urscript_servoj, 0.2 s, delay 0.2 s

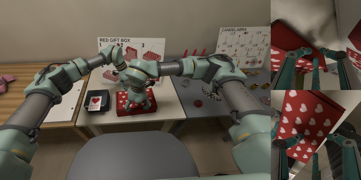R joints 84 20 -90 115 -136 111 56, 418 -30 80, 8 1 -100, -99 -6 -8, 73, tips 0 -47 147, 38 20 147, -39 21 147. L joints 79 13 -84 64 -107 93 18, 560 -20 56, -17 -39 -91, 99 -7 -16, 26, tips 0 21 147, 17 -11 146, -18 -11 147. Torso joints 289. Base. Camera 105 -5 561, 65 -4 -76, -6 -100 0
servoj([1.4661, 0.3450, -1.5643, 2.0156, -2.3812, 1.9332, 0.9761]) # right
rq_move(124) # right
set_thumb([0.000, -0.047, 0.147]) # right
set_index([0.038, 0.020, 0.147]) # right
set_middle([-0.039, 0.021, 0.147]) # right
servoj([1.3756, 0.2203, -1.4617, 1.1146, -1.8606, 1.6163, 0.3147]) # left
rq_move(208) # left
set_thumb([0.000, 0.021, 0.147]) # left
set_index([0.017, -0.011, 0.146]) # left
set_middle([-0.018, -0.011, 0.147]) # left
set_torso([0.289])
set_base([0.000, 0.000, 0.0000])

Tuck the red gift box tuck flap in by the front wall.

servoj([1.4498, 0.3382, -1.5590, 1.9428, -2.3153, 1.9302, 0.9122]) # right
rq_move(132) # right
set_thumb([0.000, -0.042, 0.147]) # right
set_index([0.038, 0.022, 0.146]) # right
set_middle([-0.038, 0.020, 0.147]) # right
servoj([1.4351, 0.4135, -1.4383, 1.2765, -1.8149, 1.6873, 0.3197]) # left
rq_move(207) # left
set_thumb([0.000, 0.021, 0.146]) # left
set_index([0.018, -0.012, 0.147]) # left
